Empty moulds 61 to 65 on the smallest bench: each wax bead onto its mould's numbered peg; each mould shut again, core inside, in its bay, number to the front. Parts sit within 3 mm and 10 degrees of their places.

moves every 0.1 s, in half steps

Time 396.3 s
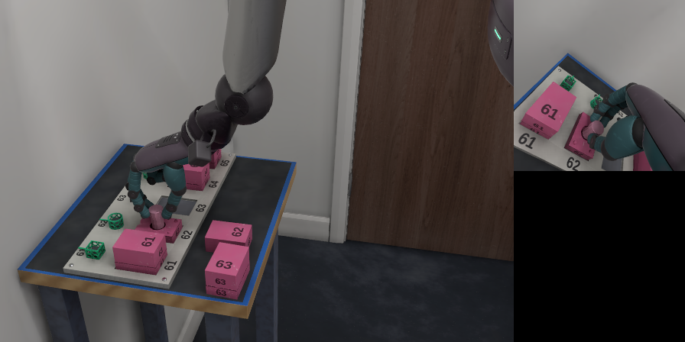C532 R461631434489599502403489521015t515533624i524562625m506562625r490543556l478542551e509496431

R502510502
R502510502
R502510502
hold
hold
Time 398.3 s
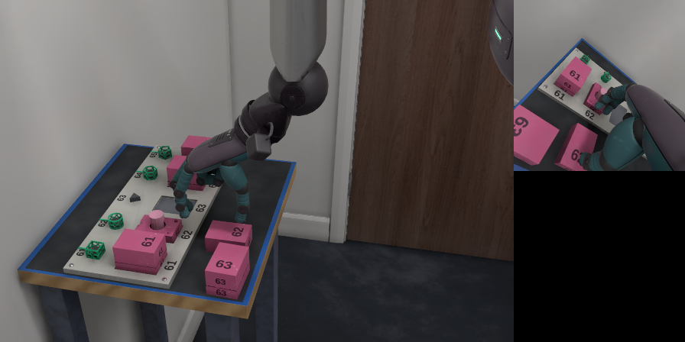C532 R484629429498600501402498522067t515506624i524588626m506588625r490540565l479539559e511490429

R540516493
R518508498
hold
hold
hold
R504510502500498500500
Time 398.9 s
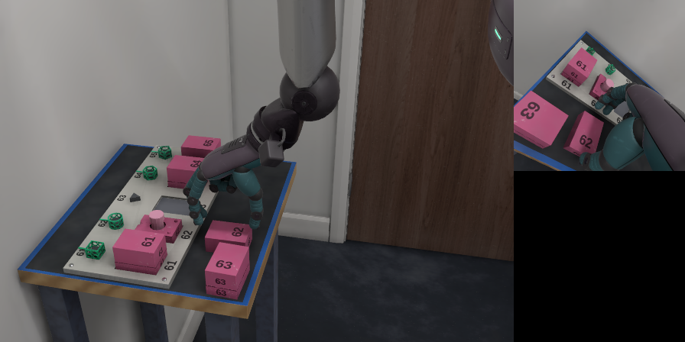C532 R487630428500600500403500523067t515506624i524588626m506588625r490540566l478539560e511491428

R506522502500496500500
R506534504
R504538502
R502532502
R500522500t500506500i500496500m500495500
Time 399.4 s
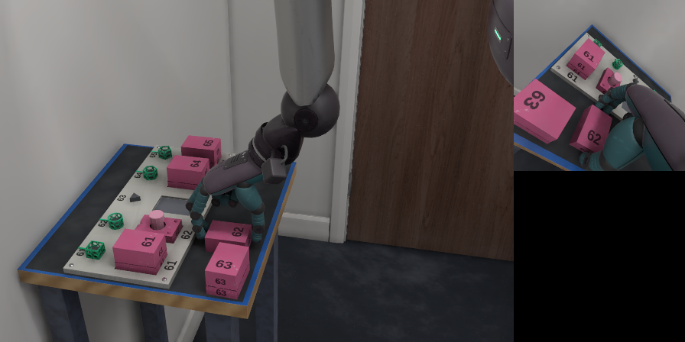C532 R488637429500600500402500521067t515506624i524588626m506588625r490540566l478539560e509498429

hold
R498502502t500505500m500495500
R498500502t500499500i500496500m501500500
Ri500496500
Ri500496500
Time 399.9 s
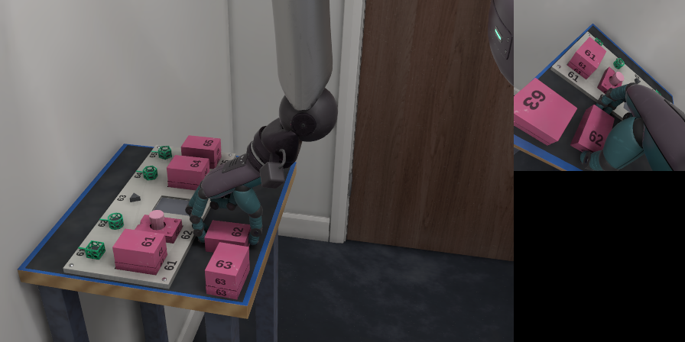C532 R487638429500600500402500521061t515507624i524582626m507584625r490540566l478539560e509499429

Rt500505500i499500500m500498500
Rt500510500i499499500m500496500r500500499l501500498
Rt501514500i499496500m499494499r500500497
Rl501500497
Rt501512499i500493499m500493499r500500497
R502492502t500511499r500500497l501500497
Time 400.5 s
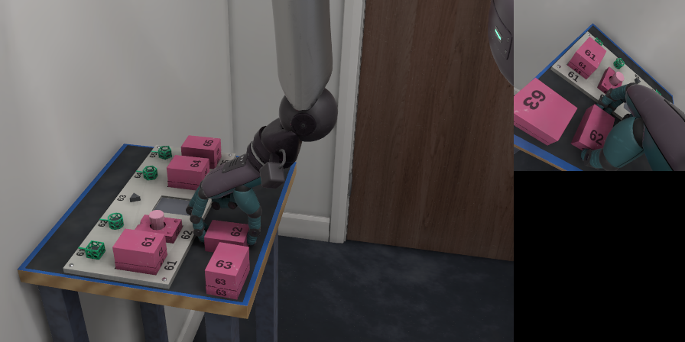C532 R487638429500600500402500521056t515511625i523582625m506582625r490540562l479539556e509499429

R502480502r500500497
R498460502r500500497l500500498
R490438504i500495500r500501497l500500498
R468432509
R436444517r500501498l500501498
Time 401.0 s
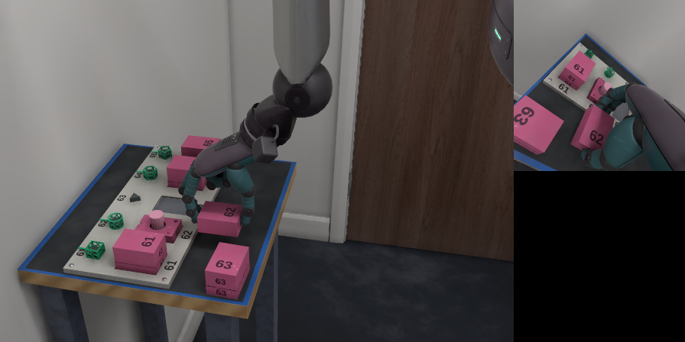C532 R484628430500600500402500521056t515511624i524581625m507582625r490541558l479539553e511491429

R406464522
R384480526
R390492526498502500500r500501499l500501499
R414500520
R448504513
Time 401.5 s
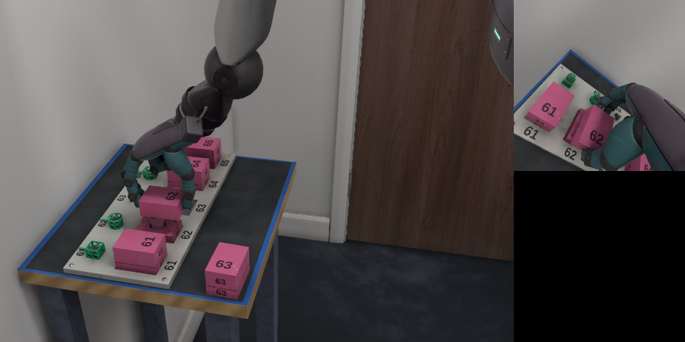C532 R462626434500600499402501522056t515511624i524581625m507582625r490542556l478541551e512488430

R476502508r499501499l500501499
R492500504
hold
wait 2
R504502500
R506506500500502500500
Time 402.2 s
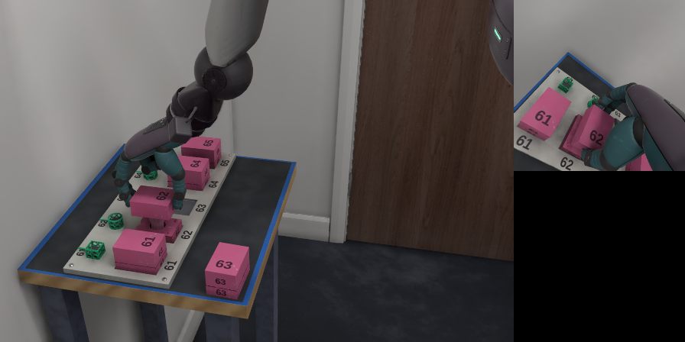C532 R460626435500600500402500522056t515511624i524581625m507582625r490542556l478542551e511490430

R506508500
R504510500
R502510500
R502510502
R502510502
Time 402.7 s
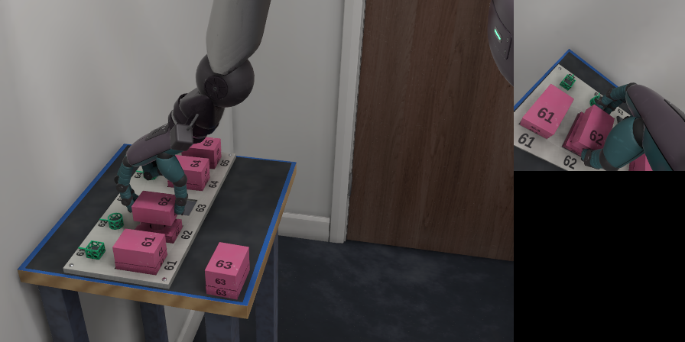C532 R461629435500600500403500523056t515511624i524581625m507582625r490542556l478542551e511492430

R502510502
R502510500
R502510500
R502510500
R502510502
